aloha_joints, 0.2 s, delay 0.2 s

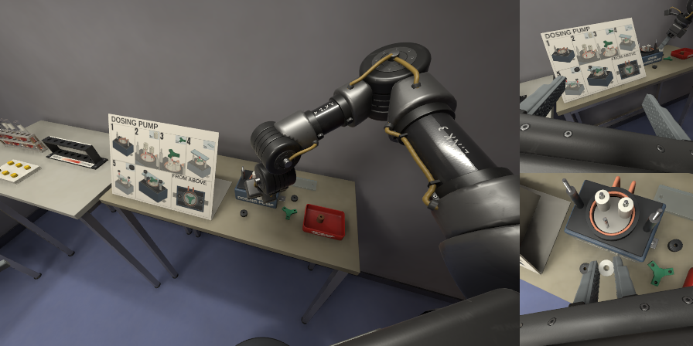R joints 104 16 -116 119 -68 -28 8, 537 -122 971, 50 3 -86, 5 -100 0, 21. L joints 12 101 -57 106 33 40 -119, 446 468 1083, 63 -76 -15, -76 -56 -34, 110. Torso joints 766. Head -14 44. Camera 130 -19 1466, 70 -17 -70, -24 -97 0
[0.208, 1.761, -0.997, 1.857, 0.584, 0.704, -2.076, 1.00, 1.818, 0.274, -2.027, 2.076, -1.191, -0.494, 0.148, 0.19, 0.766, -0.243, 0.769]

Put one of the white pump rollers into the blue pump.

[0.206, 1.757, -0.998, 1.854, 0.584, 0.705, -2.079, 1.00, 1.901, 0.163, -2.077, 1.812, -1.220, -0.296, 0.312, 0.11, 0.768, -0.243, 0.769]
